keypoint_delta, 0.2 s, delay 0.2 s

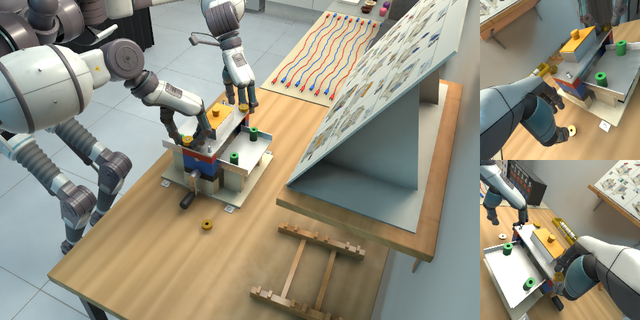R -126 632 756, 1 100 0, 100 -1 -1, 21, tips 21 38 153, 33 81 155, 9 78 155. L 0 707 1001, -1 100 1, -57 -1 82, 43, tips 21 -26 153, 34 -90 155, 9 -89 154. Base. Camera 1607, 1 68 73, 100 -1 0

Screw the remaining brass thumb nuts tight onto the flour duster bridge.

R500501500521499502479500497t504535486i498480494m499484493 L499541508495499498503499504t500501500i500500500m500500501 B500500500
